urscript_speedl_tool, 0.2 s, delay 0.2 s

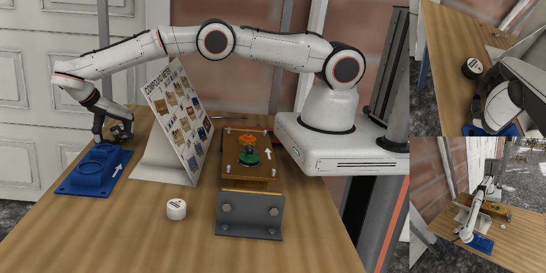R -274 518 1072, 0 100 1, 74 0 67, 4, tips 25 48 155, 26 84 156, 8 62 106, -14 57 94, -30 55 85. Base. Camera 516, 2 40 92, 100 -6 0

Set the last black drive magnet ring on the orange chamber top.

speedl(in_tool([0.000, 0.000, 0.000, 0.00, 0.00, 0.00]), a=5)
rq_move(255)
set_thumb([0.000, 0.009, 0.001])
set_index([0.000, -0.006, 0.002])
set_middle([0.000, 0.000, -0.012])
set_ring([0.000, 0.000, -0.006])
set_little([0.004, 0.001, -0.011])
set_base([0.000, 0.000, 0.00])
